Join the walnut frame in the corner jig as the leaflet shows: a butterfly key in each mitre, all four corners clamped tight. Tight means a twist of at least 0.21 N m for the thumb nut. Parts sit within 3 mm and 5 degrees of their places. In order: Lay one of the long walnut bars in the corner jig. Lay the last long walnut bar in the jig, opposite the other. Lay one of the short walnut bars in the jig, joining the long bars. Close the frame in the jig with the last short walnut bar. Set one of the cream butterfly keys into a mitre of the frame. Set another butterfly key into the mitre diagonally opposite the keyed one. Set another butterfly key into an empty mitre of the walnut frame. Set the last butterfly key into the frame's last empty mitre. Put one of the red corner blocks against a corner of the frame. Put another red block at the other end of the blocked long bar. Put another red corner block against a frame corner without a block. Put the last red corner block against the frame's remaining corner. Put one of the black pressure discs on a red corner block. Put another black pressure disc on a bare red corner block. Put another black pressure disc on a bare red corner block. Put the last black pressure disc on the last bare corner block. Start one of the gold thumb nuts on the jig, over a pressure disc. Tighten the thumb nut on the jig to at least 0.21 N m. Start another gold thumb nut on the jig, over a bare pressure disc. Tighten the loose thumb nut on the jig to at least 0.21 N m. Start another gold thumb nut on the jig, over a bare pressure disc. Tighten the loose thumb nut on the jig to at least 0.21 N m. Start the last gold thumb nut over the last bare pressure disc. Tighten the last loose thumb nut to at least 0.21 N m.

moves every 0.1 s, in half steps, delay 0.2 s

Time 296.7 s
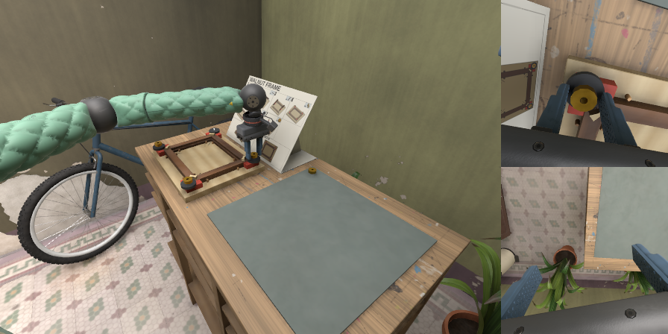C533 R581514312500600500423500564110e576513198 L501616445499600500431499428038e375568434

L496498499502390499500
L496496499500390500500
L498496501500390500500
L498498501500388500500e512508497
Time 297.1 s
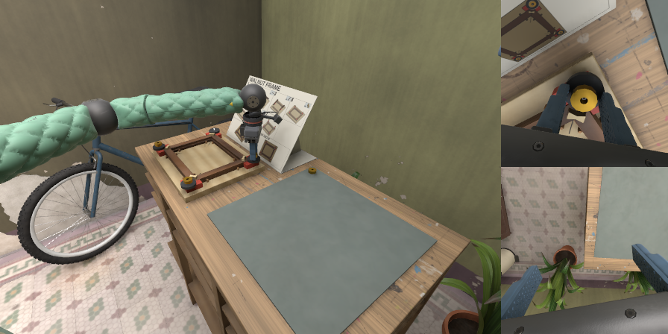C533 R581514312500600500423500564110e576513198 L501616445500600500506500400038e375570434

L498498499500390500500
L496496499500388500500
L498498499502390499500
L498498501502390499500
